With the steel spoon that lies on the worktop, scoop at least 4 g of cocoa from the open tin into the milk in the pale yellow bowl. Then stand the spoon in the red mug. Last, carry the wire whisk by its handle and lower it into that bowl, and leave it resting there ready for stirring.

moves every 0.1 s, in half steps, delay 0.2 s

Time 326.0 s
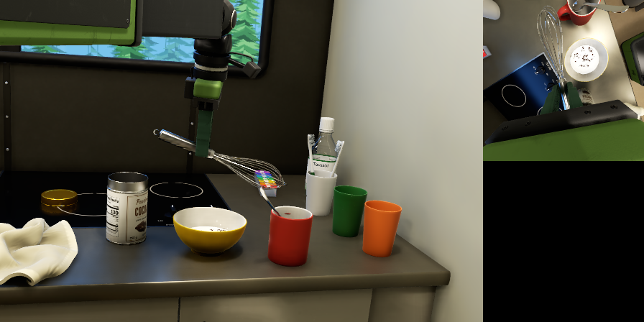C513 R485560519493599513497513401020e484494486

R441490466490510527500
R454488473491508523500
R463490477493506518500
R475492483494504511500
R483494489497502506500
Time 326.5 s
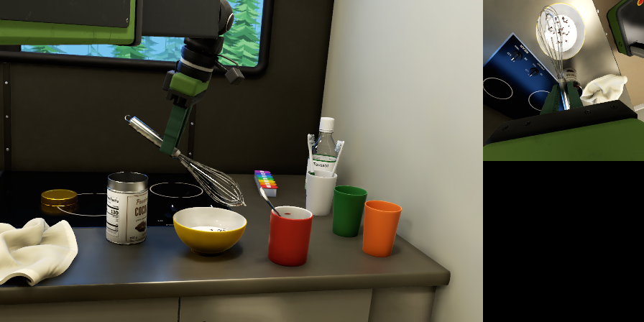C513 R470558510473596507484503401020e483494481

R493496496499502504500
hold
R500500500
hold
hold
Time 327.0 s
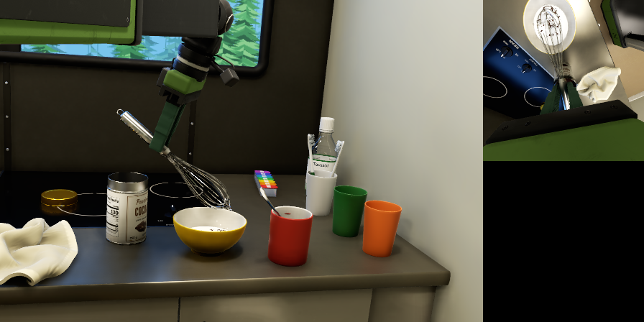C513 R466557508467594506482500402020e483493480

hold
R500508500e500510500
R500526500e500526500
R500546500e497542500
R501560501e494552500
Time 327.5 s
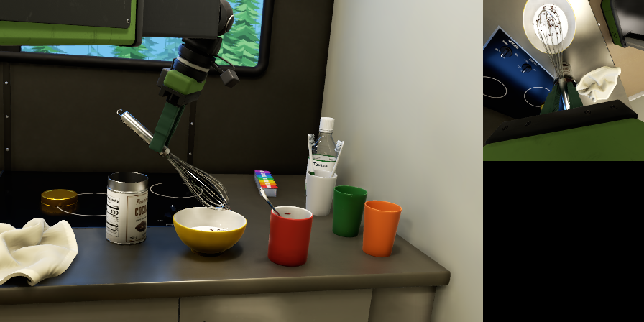C513 R466557508467594506482500402020e483494480

R501566501e493554501
R501566499e493554501
R501558499e499554499
R501544499e506548497
hold
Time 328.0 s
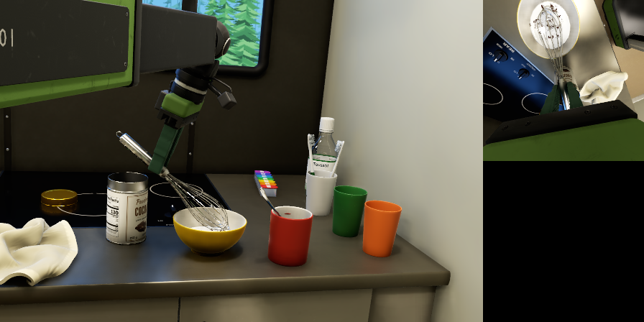C513 R466568508468595505482500402020e482505480

R500508500
hold
R500500500500500500500
hold
R500500500
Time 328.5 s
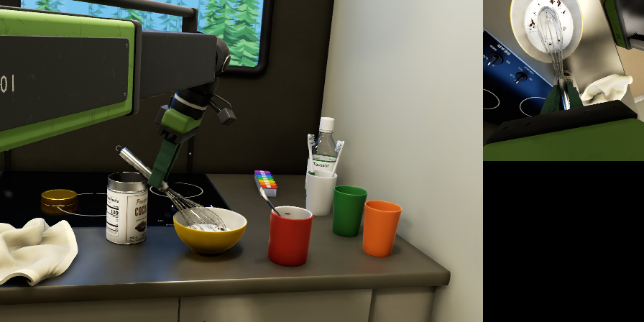C513 R466574508467594506482500402020e483511480

hold
hold
hold
hold
R500500500500500500525
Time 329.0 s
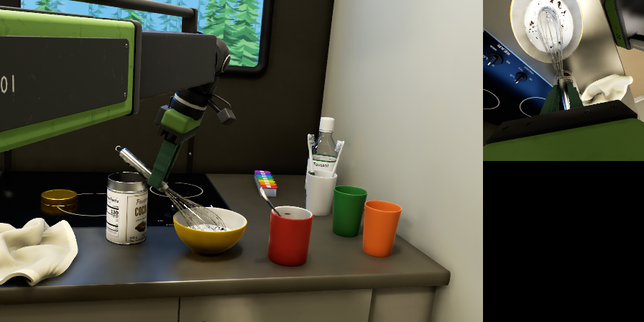C513 R466574508467594506482500402020e483511480

hold
hold
hold
R504500499
R511502497499500496500
